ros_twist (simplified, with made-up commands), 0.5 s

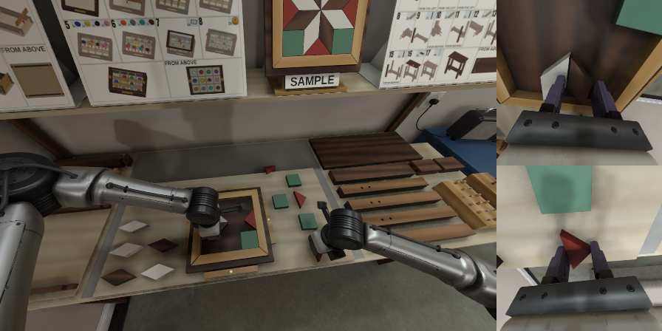R 388 -214 40, 0 0 -100, 28 -96 0, 37. L 412 137 53, 0 0 -100, -98 -21 0, 46. Base. Head 5 51. Camera 236 7 618, 63 6 -78, 9 -100 0

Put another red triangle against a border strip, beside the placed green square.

right_twist: {linear: {x: -0.002, y: 0.008, z: 0.051}, angular: {x: 0.00, y: 0.00, z: 0.11}}
right_gripper: {position: 0.028}
left_twist: {linear: {x: -0.004, y: -0.007, z: 0.057}, angular: {x: 0.00, y: 0.00, z: -0.25}}
left_gripper: {position: 0.046}
cmd_vel: {linear: {x: 0.000, y: 0.000}, angular: {z: 0.000}}
head: {pan: 0.00, tilt: 0.00}
